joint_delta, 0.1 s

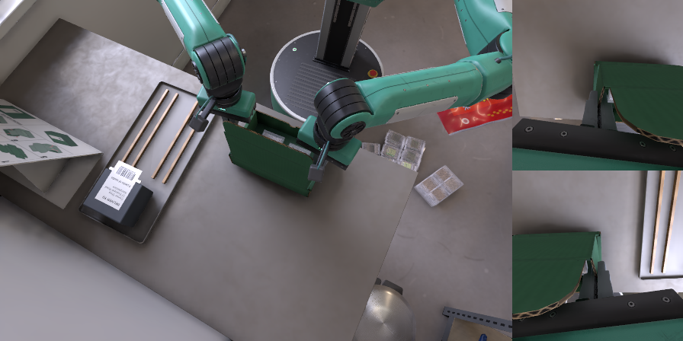R joints 102 18 -89 69 -84 95 45, 714 -85 952, 8 0 -100, 10 -100 1, 2. L joints 97 23 -80 70 -92 100 37, 722 134 953, 9 -1 -100, -17 -99 0, 2. Torso joints 464. Base. Camera 967 138 1588, -26 -19 -95, -41 91 -7

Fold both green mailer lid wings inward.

R508527484599445451689498 L495534494605450455683498 B500500500
